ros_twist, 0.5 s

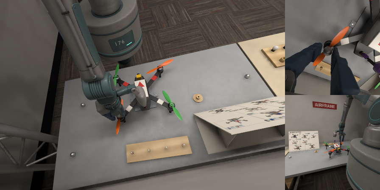R 537 -179 116, 0 -1 -100, 12 99 -1, 31. Base. Camera 790 -118 684, -45 10 -89, 45 89 -12

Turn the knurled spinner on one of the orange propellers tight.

twist: {linear: {x: -0.024, y: -0.014, z: 0.000}, angular: {x: 0.00, y: 0.00, z: 2.24}}
gripper: {position: 0.031}
cmd_vel: {linear: {x: 0.000, y: 0.000}, angular: {z: 0.000}}
